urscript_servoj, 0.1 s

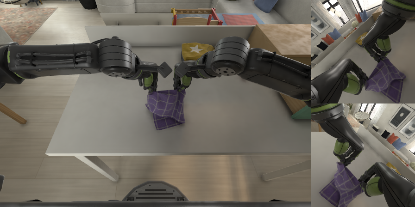R joints 75 45 -70 124 60 -76 55, 441 -83 990, -4 10 -99, 92 40 0, 0, tips 12 45 122, 22 53 127, 4 57 123, -13 50 122, -28 51 109. L joints 91 33 -89 120 58 -72 74, 438 11 991, -4 -10 -99, -93 35 0, 0, tips 13 -46 120, 22 -49 125, 5 -54 124, -12 -47 121, -28 -49 110. Torso joints 417. Base. Head 0 54. Camera 96 -1 1376, 59 0 -81, 0 -100 0
servoj([1.3038, 0.7874, -1.2303, 2.1614, 1.0388, -1.3220, 0.9658]) # right
rq_move(255) # right
set_thumb([0.012, 0.045, 0.122]) # right
set_index([0.022, 0.053, 0.127]) # right
set_middle([0.004, 0.057, 0.123]) # right
set_ring([-0.013, 0.050, 0.122]) # right
set_little([-0.028, 0.051, 0.109]) # right
servoj([1.5842, 0.5735, -1.5542, 2.0977, 1.0159, -1.2563, 1.2885]) # left
rq_move(255) # left
set_thumb([0.013, -0.046, 0.120]) # left
set_index([0.022, -0.049, 0.125]) # left
set_middle([0.005, -0.054, 0.124]) # left
set_ring([-0.012, -0.047, 0.121]) # left
set_little([-0.028, -0.049, 0.110]) # left
set_torso([0.417])
set_base([0.000, 0.000, 0.0000])
set_head([-0.0005, 0.9415])

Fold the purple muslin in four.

servoj([1.3533, 0.7861, -1.2110, 2.2070, 1.0831, -1.3776, 1.0080]) # right
set_thumb([0.021, 0.081, 0.099]) # right
set_index([0.018, 0.024, 0.111]) # right
set_middle([0.005, 0.050, 0.120]) # right
set_little([-0.028, 0.052, 0.109]) # right
servoj([1.6249, 0.5838, -1.5195, 2.1376, 1.0748, -1.2995, 1.2951]) # left
set_thumb([0.021, -0.074, 0.102]) # left
set_index([0.018, -0.023, 0.110]) # left
set_middle([0.004, -0.045, 0.119]) # left
set_ring([-0.013, -0.047, 0.122]) # left
set_little([-0.027, -0.049, 0.110]) # left
set_base([0.000, 0.000, 0.0002])
